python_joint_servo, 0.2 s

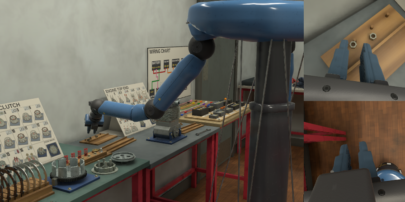R joints 32 -14 143 1 -98 20, 365 -390 924, 44 -26 -86, -74 -65 -18, 17. L joints 39 32 62 31 -61 124, 659 551 844, 70 -2 -71, -13 -99 -10, 22. Torso joints 642. Base. Camera -1344 1064 1349, 90 -39 -17, -40 -92 0
right.servo_j([0.556, -0.247, 2.491, 0.010, -1.703, 0.347])
right.gripper.move(0.017)
left.servo_j([0.678, 0.556, 1.084, 0.547, -1.067, 2.164])
left.gripper.move(0.022)
torso.move(0.642)
base.move(0.000, 0.000, 0.000)

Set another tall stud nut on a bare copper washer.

left.servo_j([0.678, 0.563, 1.059, 0.553, -1.043, 2.270])
